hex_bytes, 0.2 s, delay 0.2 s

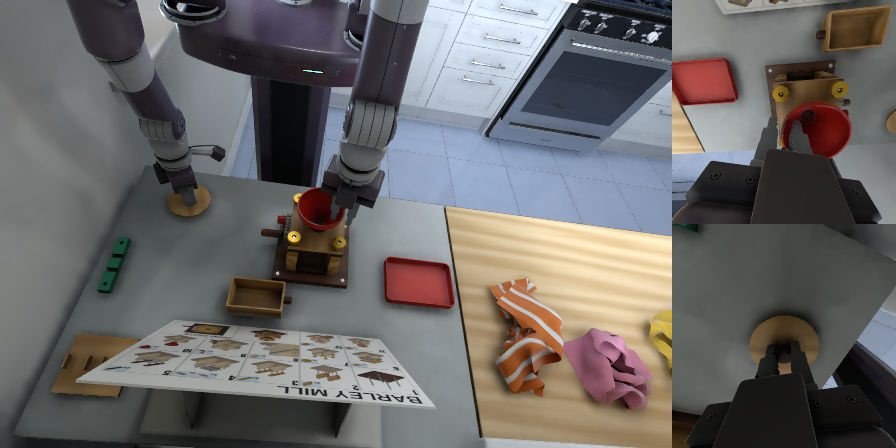R -255 690 506, 1 100 0, -46 0 89, 20. L 93 527 377, 0 100 0, -95 0 31, 20. Base. Camera 716, 12 83 55, 99 -15 0

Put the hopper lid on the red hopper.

7E37DB6DB7FA7FB7AAE337E57C17188017F9856C94800800800
